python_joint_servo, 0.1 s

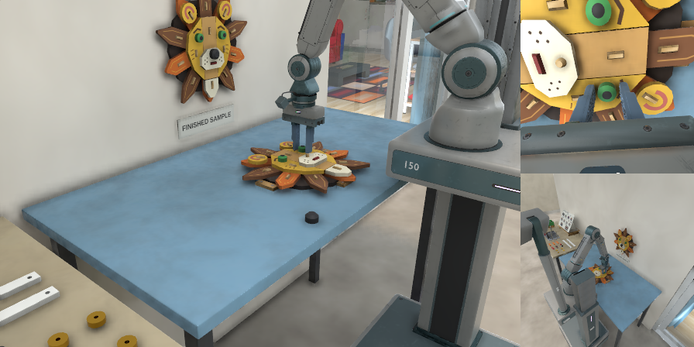R joints 84 36 0 124 0 20 -82, 105 -406 866, 0 0 -100, -2 -100 0, 33. Torso joints 570. Base. Camera 1110 276 1302, -71 -59 -39, -64 77 -1
arm.servo_j([1.464, 0.630, 0.004, 2.165, -0.008, 0.349, -1.434])
arm.gripper.move(0.033)
torso.move(0.570)
base.move(0.000, 0.000, 0.000)

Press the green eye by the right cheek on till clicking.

arm.servo_j([1.465, 0.600, 0.005, 2.166, -0.008, 0.377, -1.434])
